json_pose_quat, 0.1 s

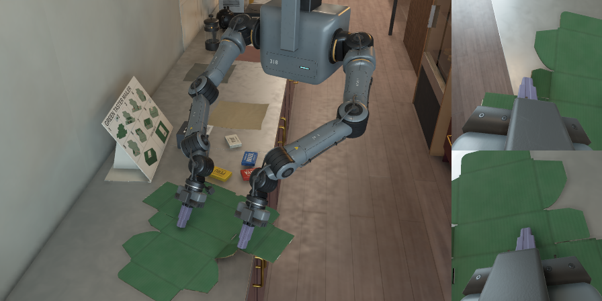R 752 -63 21, 62 -1 -79, -2 -100 0, 0. L 757 185 56, 62 0 -79, -2 -100 -1, 0. Base. Camera 1597 727 1063, -68 -48 -55, -55 83 -4
{"right": {"position": [0.752, -0.063, 0.021], "rotation": [0.005, 0.945, -0.009, 0.327], "gripper": 0.000}, "left": {"position": [0.757, 0.185, 0.056], "rotation": [0.002, -0.945, 0.012, -0.327], "gripper": 0.000}, "base": [0.000, 0.000, 0.000]}

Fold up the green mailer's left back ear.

{"right": {"position": [0.751, -0.063, 0.016], "rotation": [0.004, 0.946, -0.008, 0.325]}, "left": {"position": [0.756, 0.164, 0.070], "rotation": [-0.002, -0.945, 0.013, -0.327]}}
